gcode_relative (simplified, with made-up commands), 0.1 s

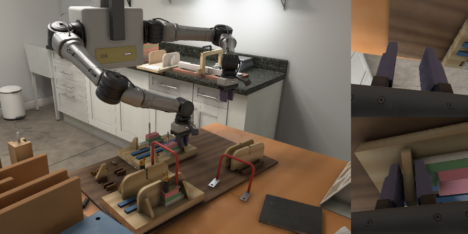R 433 134 78, 0 1 -100, 7 -100 -1, 18. L 438 390 249, 0 0 -100, 8 -100 0, 33. Base. Camera 1436 -668 698, -74 56 -36, 60 80 3

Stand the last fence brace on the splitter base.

T1 G91 G1 X0.0 Y0.0 Z11.5 A0.0 B0.0 C0.0 S25.8
